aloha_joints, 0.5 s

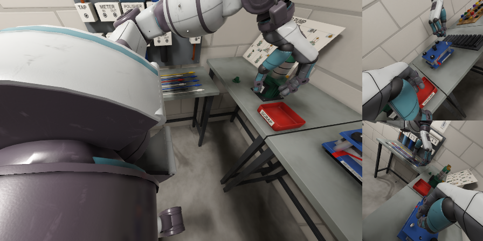R joints 135 32 -84 91 121 -71 -40, 729 35 998, 0 1 -100, -15 99 1, 0, tips 22 50 153, 33 64 155, 8 63 154. L joints 129 92 -69 137 89 -73 31, 533 345 998, 1 -1 -100, -95 30 -1, 60, tips 21 -18 153, 30 -98 154, 5 -98 154. Torso joints 268. Base. Head 80 49. Camera 196 77 1213, 12 65 -75, 98 -18 0
[2.256, 1.605, -1.204, 2.396, 1.553, -1.276, 0.537, 0.51, 0.021, -0.018, 0.153, 0.030, -0.098, 0.154, 0.005, -0.098, 0.154, 2.357, 0.562, -1.471, 1.595, 2.108, -1.232, -0.703, 0.00, 0.022, 0.050, 0.153, 0.033, 0.064, 0.155, 0.008, 0.063, 0.154, 0.268, 0.000, 0.000, 0.000, 1.391, 0.849]

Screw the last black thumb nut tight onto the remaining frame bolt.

[2.257, 1.606, -1.202, 2.399, 1.554, -1.277, 0.538, 0.51, 0.021, -0.017, 0.153, 0.030, -0.099, 0.154, 0.005, -0.098, 0.154, 2.358, 0.564, -1.471, 1.599, 2.108, -1.231, -0.701, 0.00, 0.022, 0.052, 0.152, 0.033, 0.064, 0.154, 0.009, 0.062, 0.153, 0.268, -0.065, 0.011, -0.058, 1.390, 0.849]
